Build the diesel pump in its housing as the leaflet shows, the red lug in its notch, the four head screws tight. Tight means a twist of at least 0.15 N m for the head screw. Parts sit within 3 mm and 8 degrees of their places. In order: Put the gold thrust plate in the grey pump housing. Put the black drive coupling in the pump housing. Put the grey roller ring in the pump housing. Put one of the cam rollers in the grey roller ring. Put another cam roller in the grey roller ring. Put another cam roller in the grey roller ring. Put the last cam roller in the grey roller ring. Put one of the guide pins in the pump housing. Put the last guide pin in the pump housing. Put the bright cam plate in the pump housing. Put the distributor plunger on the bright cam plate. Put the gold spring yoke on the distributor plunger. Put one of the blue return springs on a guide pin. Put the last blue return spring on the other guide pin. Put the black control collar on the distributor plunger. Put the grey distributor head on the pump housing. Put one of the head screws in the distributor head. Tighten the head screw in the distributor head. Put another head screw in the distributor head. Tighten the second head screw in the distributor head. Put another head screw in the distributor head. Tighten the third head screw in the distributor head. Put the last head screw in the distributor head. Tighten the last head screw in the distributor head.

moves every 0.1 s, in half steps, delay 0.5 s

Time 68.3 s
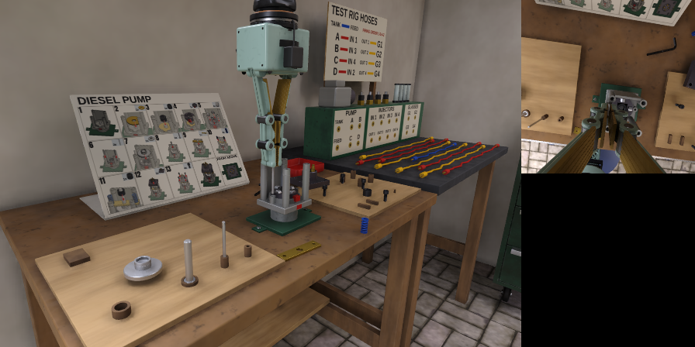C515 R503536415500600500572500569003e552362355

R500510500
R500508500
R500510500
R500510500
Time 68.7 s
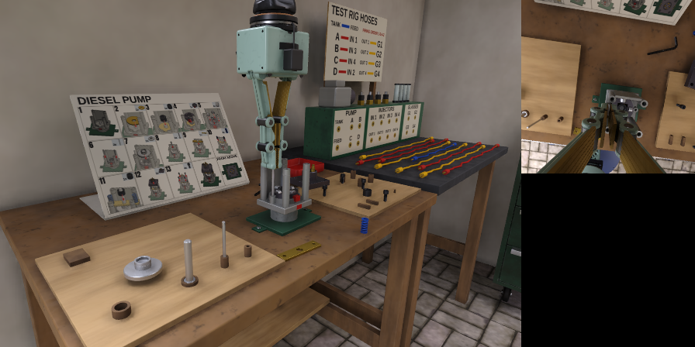C515 R503537415500600500572500569003e551363356

R500510500
hold
R500502500
hold
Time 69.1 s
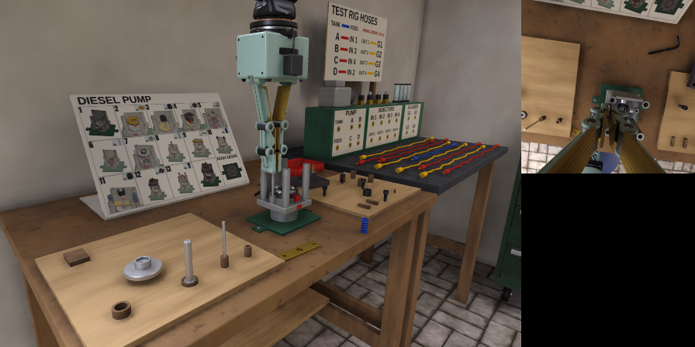C515 R503540415500600500572500569003e550363357

hold
R500500500500500500514
R500500500500500500510
hold
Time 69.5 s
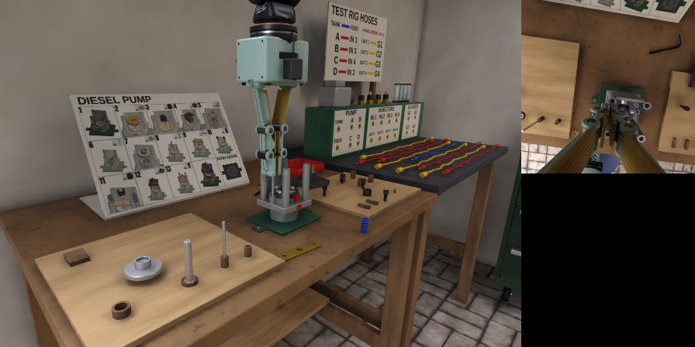C515 R503541415500600500572500569003e550364358

hold
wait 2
R500492500
R500478500
R500462497
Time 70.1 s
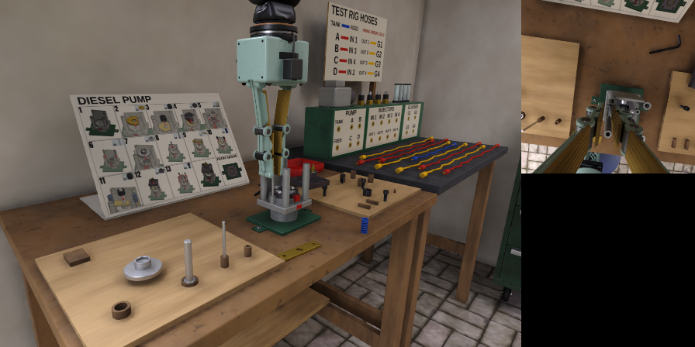C515 R503541415500600500572500569016e550364358

R499454494
R489460475500500500503
R473476441
R457492410
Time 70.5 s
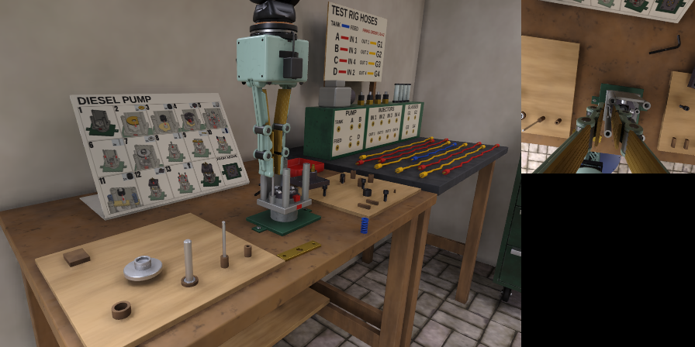C515 R503540415500600500572500569016e550364358

R449502389
R445510381
R446518380
R449526389
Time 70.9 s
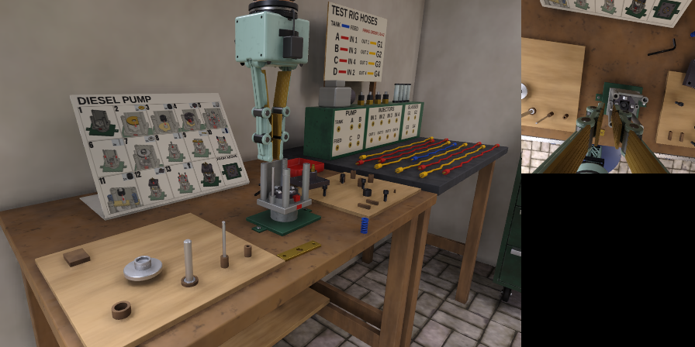C515 R502532411500600500572500569019e554360352

R457532405
R470532432
R482532460
R491522481
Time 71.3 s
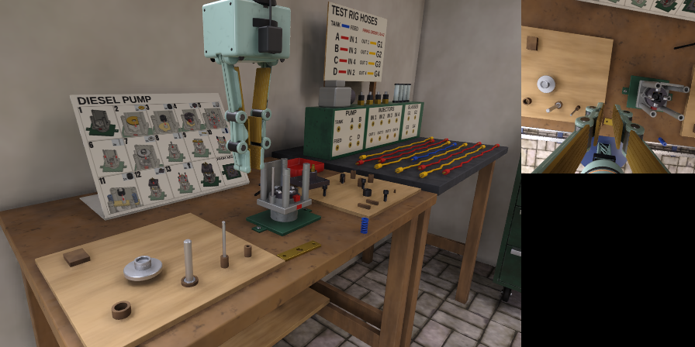C515 R491532388501600502572498569019e551358340

R497512493
hold
hold
hold
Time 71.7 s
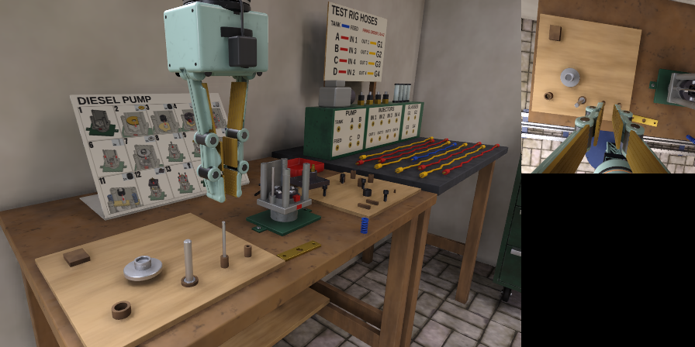C515 R483539370501600503572497569019e543359333

R500516500
R500532500
R500542500
R501538498
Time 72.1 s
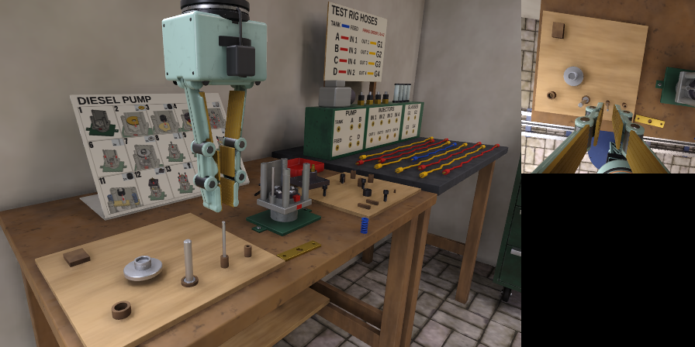C515 R482541369500600501572499569019e541360334

R500532500
R499520502
R500508500
hold
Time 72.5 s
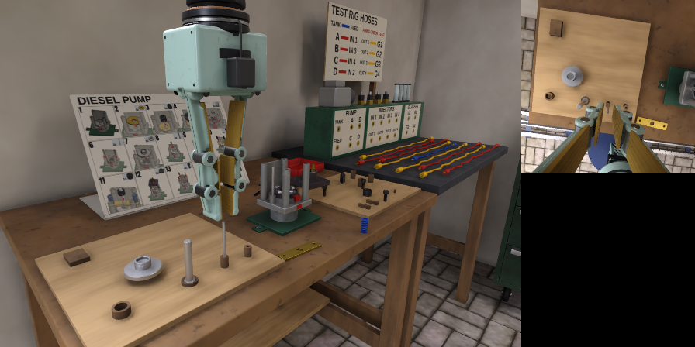C515 R482545369500600500572500569019e538361336

hold
R500500500500500500481
hold
hold
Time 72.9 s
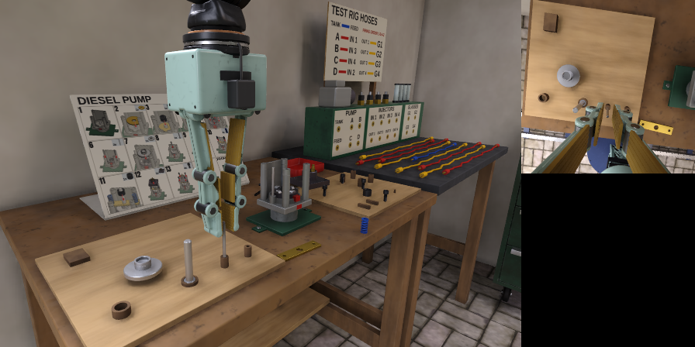C515 R482551369500600500572500569019e533364339

hold
hold
hold
hold
hold
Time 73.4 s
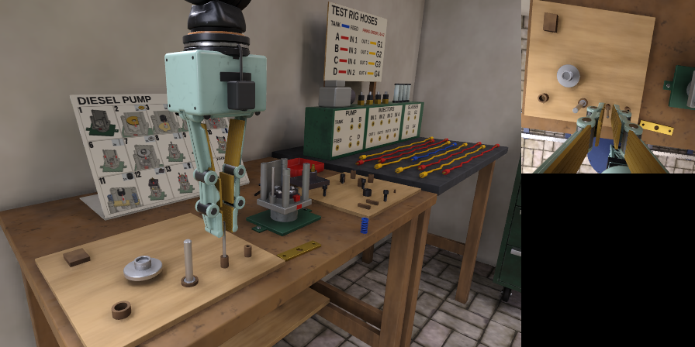C515 R482551369500600500572500569009e532364339

R500482500
R502460501
R507430510
R514412525
R530408551
R544420576
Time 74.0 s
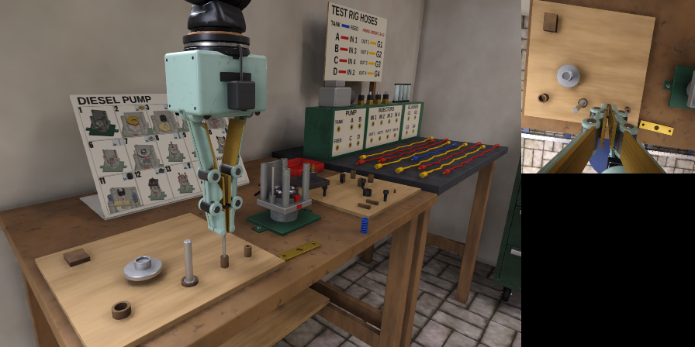C515 R482551369500600500572500569003e532364339

R553436595
R558448601
R562462606
R565472608
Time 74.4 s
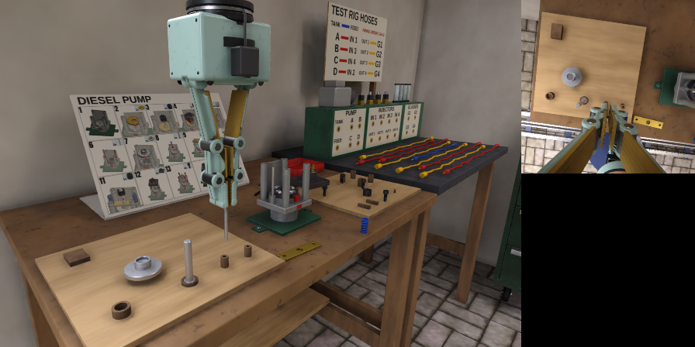C515 R484538371499600500572500569003e544359334

R565486611
R565498611
R561522608
R556542597
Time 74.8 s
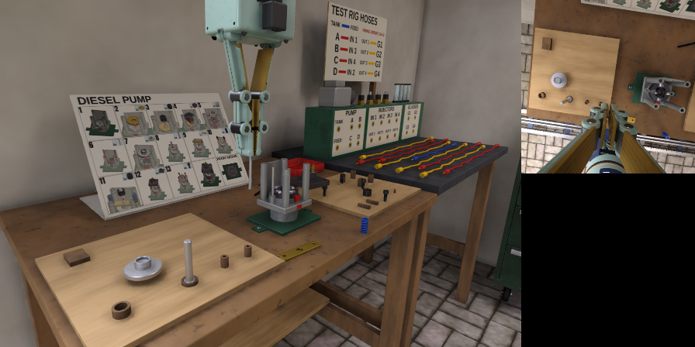C515 R494523389498600498572503569003e558355336

R540562571
R526570539
R511562515
R504542505
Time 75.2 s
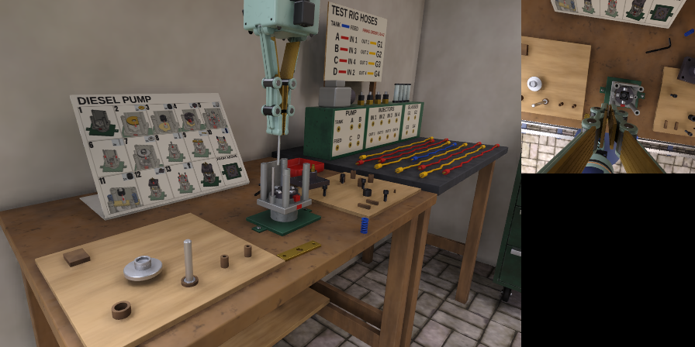C515 R507519412498600498572503569003e563356345

R500520500
hold
hold
hold
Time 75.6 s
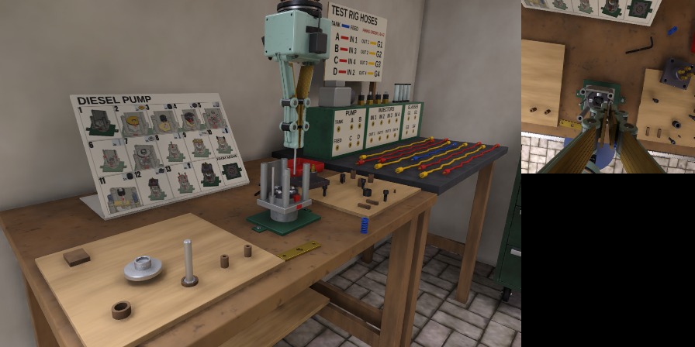C515 R516531427499600498572502569003e560361359

hold
R500502500
R500506500
R500510500
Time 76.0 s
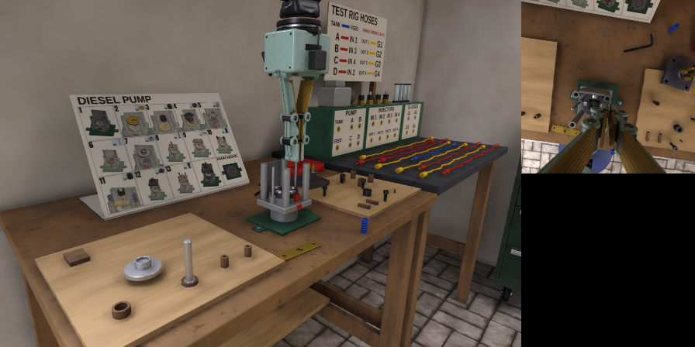C515 R516536428500600500572500569003e558363362

R500510500
R500510500
R500510500
R500510500
R500510500
